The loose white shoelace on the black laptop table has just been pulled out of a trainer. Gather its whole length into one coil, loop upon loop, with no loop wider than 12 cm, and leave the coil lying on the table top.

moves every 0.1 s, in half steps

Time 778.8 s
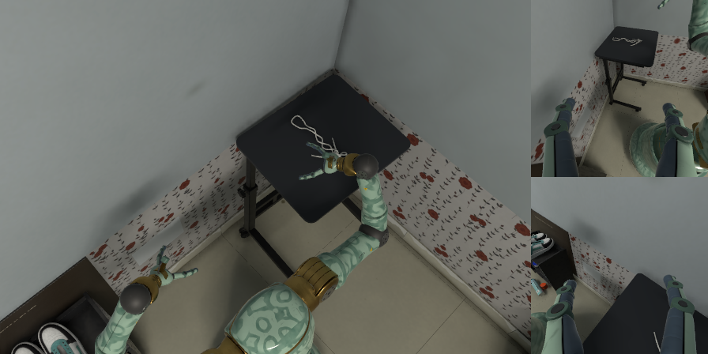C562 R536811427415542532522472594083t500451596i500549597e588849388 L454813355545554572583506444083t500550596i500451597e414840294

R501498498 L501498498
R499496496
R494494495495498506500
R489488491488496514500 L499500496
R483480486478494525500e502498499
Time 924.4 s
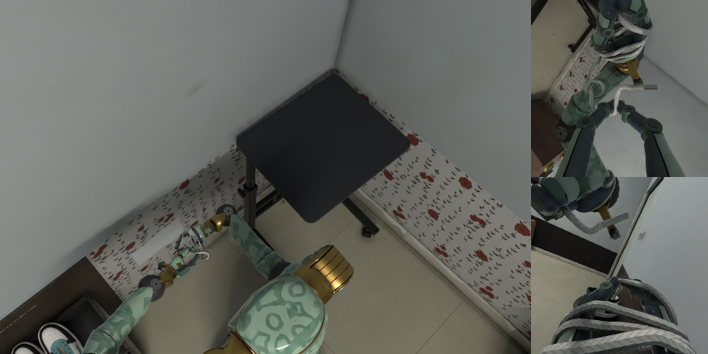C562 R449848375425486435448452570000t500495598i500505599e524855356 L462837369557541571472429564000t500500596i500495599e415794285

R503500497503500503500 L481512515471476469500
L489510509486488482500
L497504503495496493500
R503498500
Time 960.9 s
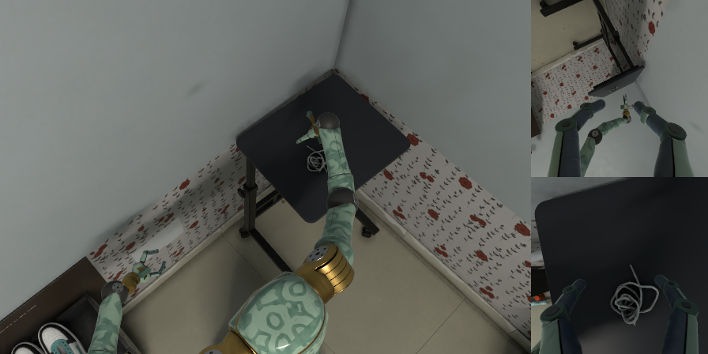C562 R545857477476591534585503553069t500461597i500540597e562822399 L435852369553545572449450570028t500520597i500481597e419813279

R497494533526484512500t500502500
R498494527522486511500t500503500i500496500
R500496512513492506500i500496500
Rt500497500i500495500
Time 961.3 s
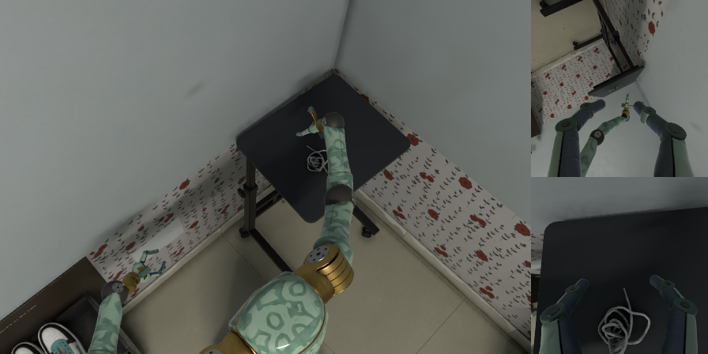C562 R544856483466583544579500561061t500463597i500535597e560821401 L435852370553545572449450570028t500520597i500481597e419813279

hold
Ri500495500
Ri500495500
Ri500495500
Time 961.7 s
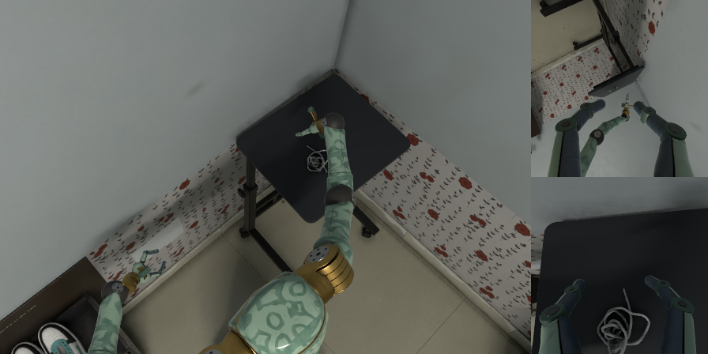C562 R544856483466583544579500561059t500460597i500529597e560821400 L435852369553545572449450570028t500520597i500481597e419813279

R500502498i500495500e497500505 L500504498e502516502
R500516498i500495500e495516505 L500518498e506540499
R499532496i500495500e492536503 L502534498e508562499
R499544496i500495500e488546504 L502546498500500498500e510570499
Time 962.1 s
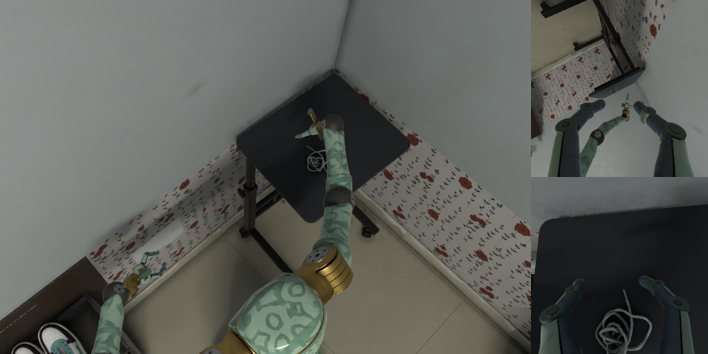C562 R544860483466583544579500561054t500460597i500524597e560825401 L435857370553545571449450570028t500520597i500481597e420821278

R501548496i500495500e488546504 L500548498e510570501
R499538496i500495500e492542503 L500538498e506560501
R500532498500500500500i500495500e494540503 L502532498e504552499
R502528498i500495500e495542505 L502530498e504554499
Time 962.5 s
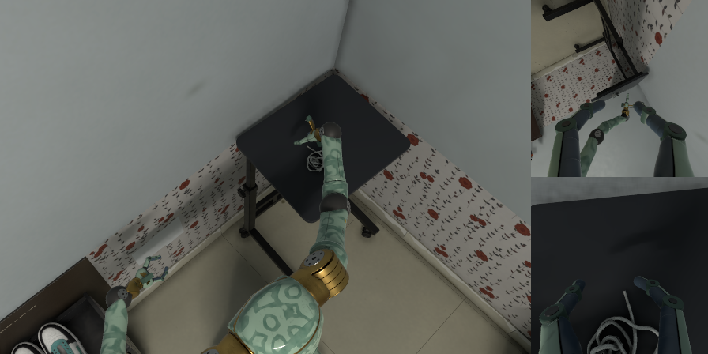C562 R544870483466583544579500561049t500459597i500519597e559835401 L435866370554545571448451570028t500520597i500481597e422834277

R501516496i500495500e496538503 L502518498e504550499
Ri500494500e496520503 Le506530499
Ri500494500 L499498496
Ri500494500
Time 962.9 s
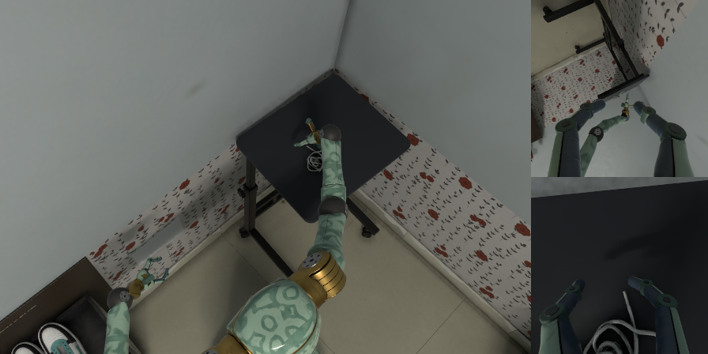C562 R544872483466583544579500561043t500459597i500513597e558840401 L435868369554545571448451570028t500520597i500481597e423841277

Ri500494500
Ri500494500
Ri500494500
R500498498i500494500
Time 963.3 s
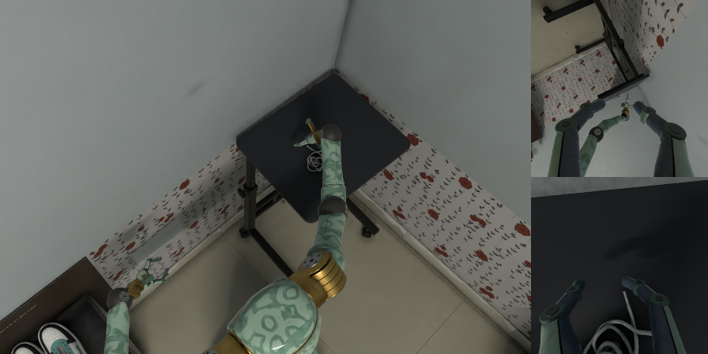C562 R544872483466583544579500561036t500459597i500506597e558840401 L435869369554545571448451570028t500520597i500481597e423841277

Rt500509500i500496498
Rt500515500i500490495 L502498498500500502500
Rt500510500i500498500
Rt500506499 L500500498
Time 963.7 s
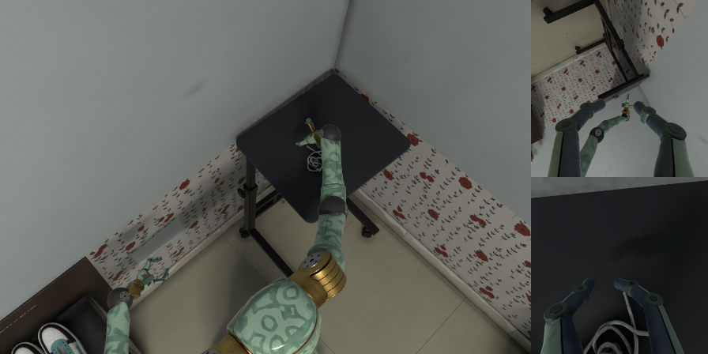C562 R544872483466583544579500561017t500471597i500499595e558840401 L435868369553545571449450570028t500520597i500481597e423840277

Rt500505499
Rt500505500
Rt500505500
Rt500505500
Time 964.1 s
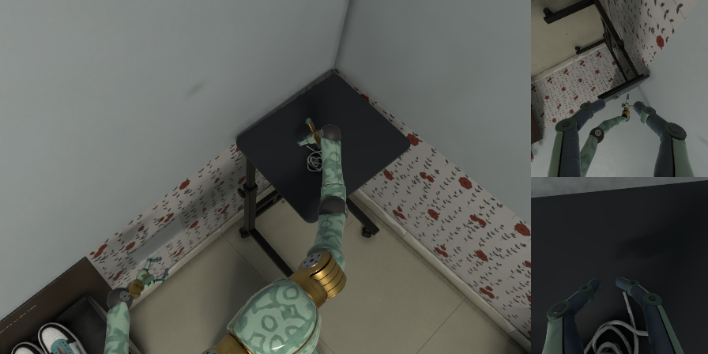C562 R544872483466583544579500561014t500476596i500501597e558840401 L435869369553545571449450570028t500520597i500481597e423841277

Rt500505500
Rt500505500
Rt500505500
Rt500505500
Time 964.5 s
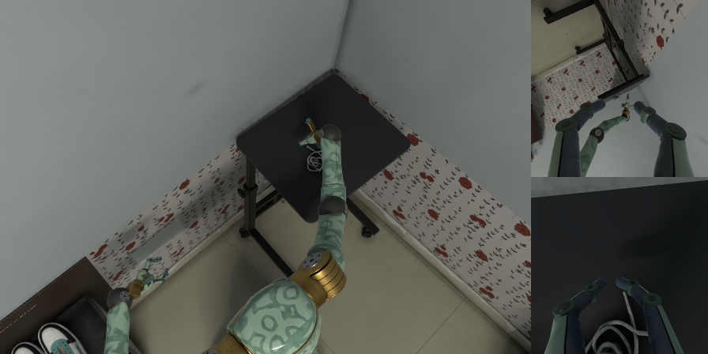C562 R544872483466583544579500561009t500482596i500501597e558840401 L435869369553545571449450570028t500520597i500481597e423841277

Rt500505500
Rt500505500
R499502496t500505500
R499512496t500505500
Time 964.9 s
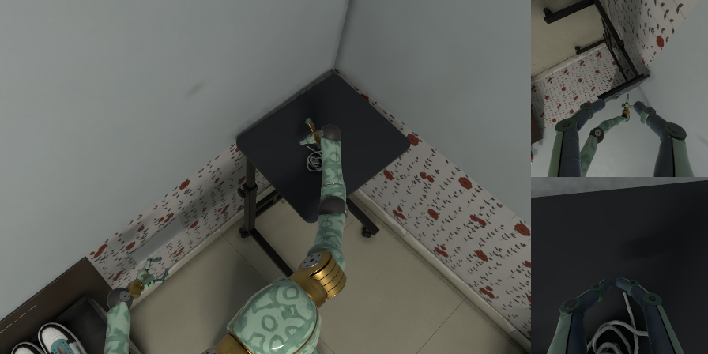C562 R544873483466583544579500561003t500488596i500501597e558840401 L435869369553545571449450570028t500520597i500481597e423841277

R500518498t500505500
R500518498t500505500
R500516498t500505500
R502516498t500505500
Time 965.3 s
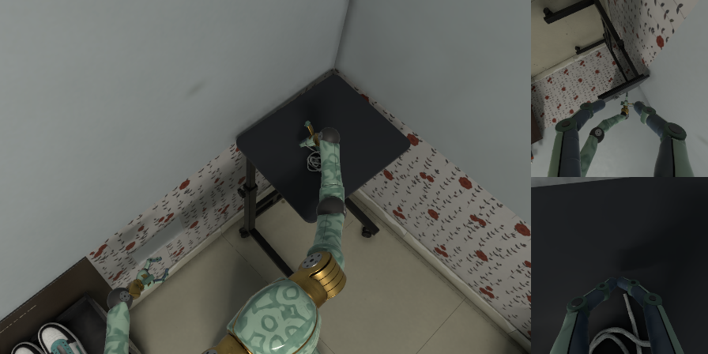C562 R544877483466583544579500561000t500493597i500502597e557840401 L435869369553545571449450570028t500520597i500481597e423841277

R502512498t500502499i500497498
R500504498t500506497i500490495
Rt500505498i500492496
Rt500505498
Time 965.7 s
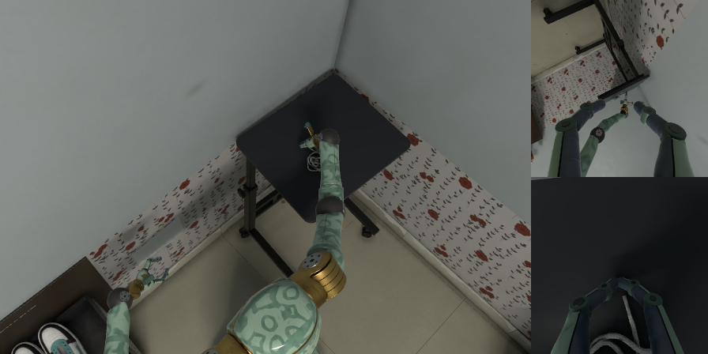C562 R544879484466583544579500561000t500495597i500502597e557840401 L435869369553545571449450570028t500520597i500481597e423841277

hold
R503498495
R509502495
R513504492t500504498
R512502488
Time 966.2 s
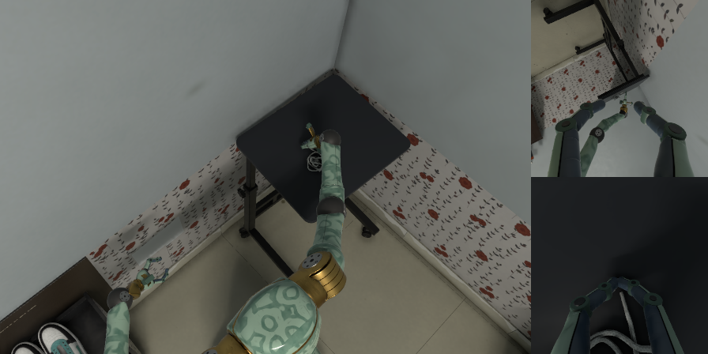C562 R546880483466583544579500561000t500495597i500502597e557841401 L435869369553545571449450570028t500520597i500481597e423841277

R512498484
R511498480i500494497
R509498478t500507496i500488494
R505498479t500511494i500482490
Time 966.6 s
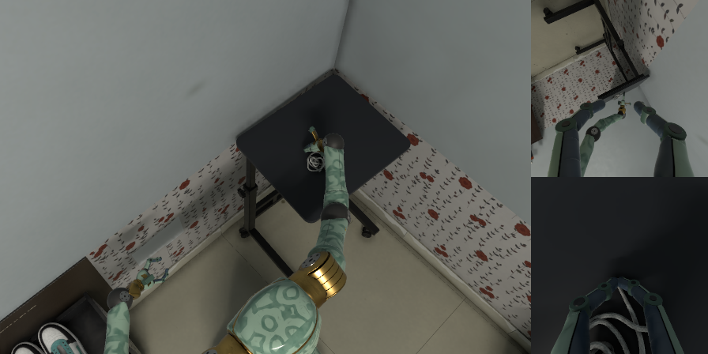C562 R548880480466583544579500561000t500495596i500502597e561845397 L435869369553545571449450570028t500520597i500481597e423841277

R501498478t500511494i500481489
R497498478i500482489
R495498479
R493498479
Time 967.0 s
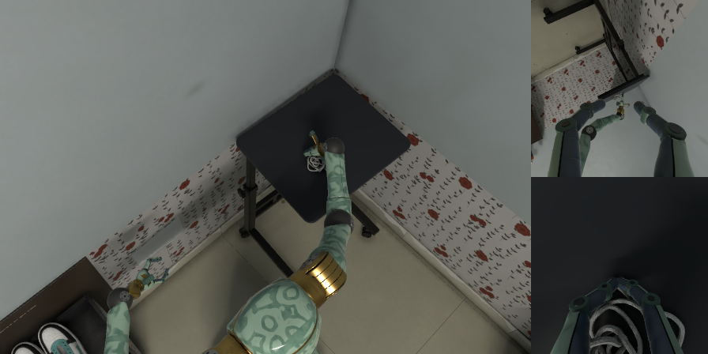C562 R547880476466583544579500561000t500495596i500501597e564849393 L435869369553545571449450570028t500520597i500481597e423841277

R493498479
R493498481
R493498483
hold
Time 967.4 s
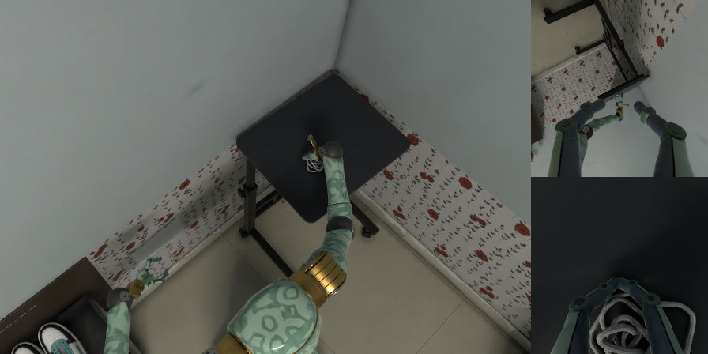C562 R546880472466583544579500561000t500495596i500501597e565852390 L435869369553545571449450570028t500520597i500481597e423841277

hold
hold
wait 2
R500498500
hold
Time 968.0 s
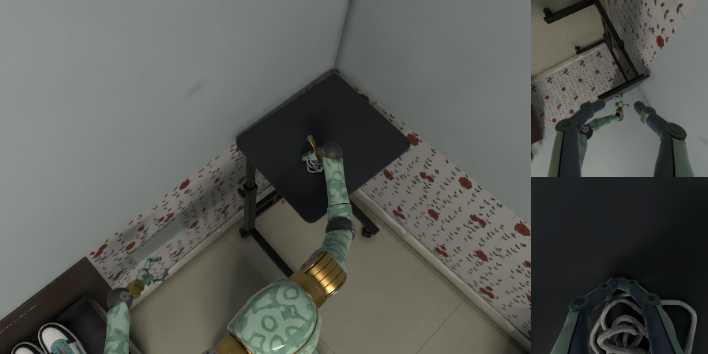C562 R546880472466583544579500561000t500495596i500501597e565852390 L435869369553545571449450570028t500520597i500481597e423841277

hold
hold
R498498500
R497498505
R497496507
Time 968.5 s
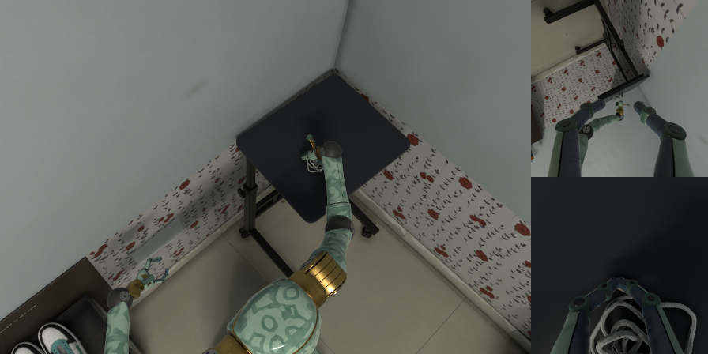C562 R545880473466583544579500561000t500495596i500501597e564851391 L435869369553545571449450570028t500520597i500481597e423841277

R495496507
R495498507
R495498509
R495498509
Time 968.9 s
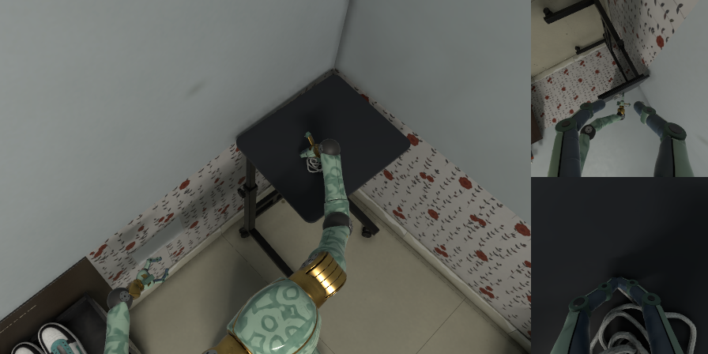C562 R544880475466583544579500561000t500495596i500501597e563850393 L435869369553545571449450570028t500520597i500481597e423841277

R495496507
R497496507
R497496507
R495494507i500484489
